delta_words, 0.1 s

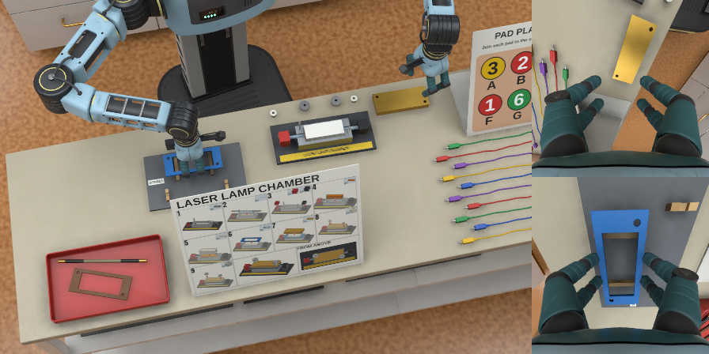R -206 1783 792, 0 100 -1, 16 -1 -99, 54, tips 19 -34 131, 19 36 131, -19 36 131, -19 -34 131. L 374 1688 967, 0 100 0, -47 0 88, 50, tips 19 33 131, 19 -33 131, -19 -33 131, -19 33 131. Base. Camera 2625, -1 92 39, 100 1 0

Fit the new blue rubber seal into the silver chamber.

R right 14 up 51 away 3 close 15t500510499i500483497m500482497r500517497 L right 0 open 1t500501500i500500500m500499500r500501500 B500500500
